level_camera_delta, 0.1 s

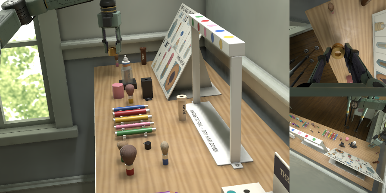R -161 402 1622, 0 100 1, 98 0 -19, 38. Camera 517, -2 36 93, 100 7 0

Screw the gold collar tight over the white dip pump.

R515470460499491500494
